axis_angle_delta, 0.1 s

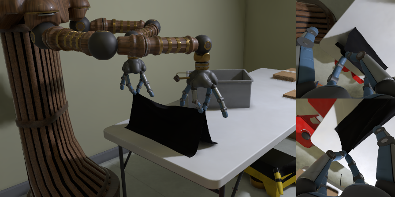R 804 -328 943, 1 0 -100, 63 77 0, 0, tips 0 -9 179, 115 0 177, 0 10 179, -116 0 177. L 460 -51 943, 1 0 -100, 63 78 0, 0, tips 0 10 179, 116 0 177, 0 -9 179, -125 0 173. Camera 749 -1613 1424, -13 94 -32, 99 12 -5

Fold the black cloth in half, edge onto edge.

right position: -2.3 -3.1 3.0; rotation: 0.12 0.99 -0.08 0.6; thumb: 0.0 1.7 -1.1; index: 0.0 0.0 0.0; middle: 0.0 -2.5 -1.7; ring: 0.0 0.0 0.0
left position: -2.2 -3.0 2.9; rotation: 0.12 0.97 -0.22 0.3; thumb: 0.0 -1.7 -1.0; index: 0.0 0.0 0.0; middle: 0.0 2.6 -1.7; ring: -0.3 0.0 -0.2
